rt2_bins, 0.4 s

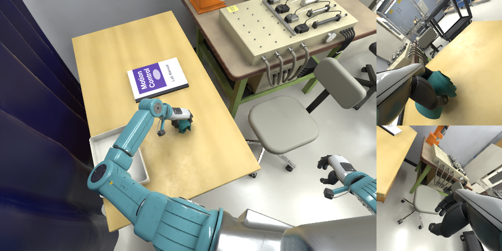R 400 -132 888, 0 0 -100, 99 17 0, 31, tips 15 24 124, 21 70 125, 4 70 125. L 454 415 791, 0 0 -100, -71 71 0, 22, tips 15 -30 123, 21 -66 125, 4 -67 125. Base. Camera 76 216 1616, 41 19 -89, 35 -93 -3

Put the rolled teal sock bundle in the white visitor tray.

0 128 128 128 128 128 128 172 128 128 128 128 128 128 128 128 128 128 128 180 128 128 128 236 128 128 128 128 128 128 128 128 128 128 128 128
